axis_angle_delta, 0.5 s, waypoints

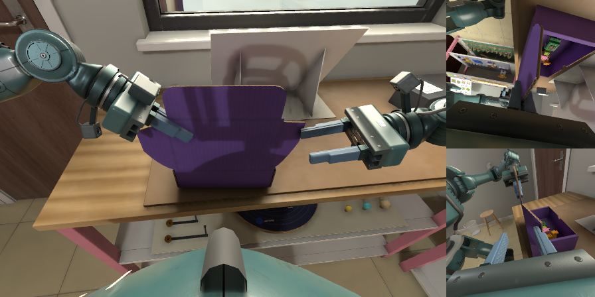R 369 -161 173, 2 96 -26, 100 -2 0, 53. L 384 69 186, 0 -77 -64, 100 0 0, 3. Base. Head 0 46. Camera 109 -1 428, 70 0 -72, 0 -100 0

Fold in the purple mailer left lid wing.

right position: 3.5 5.6 -0.1; rotation: -0.08 0.03 -1.00 0.5; gripper: 3.3
left position: -0.1 0.0 -1.1; rotation: 0.10 0.36 -0.93 1.0; gripper: 0.0
base: 0.0 0.0 0.0
head: 0.2 -0.2
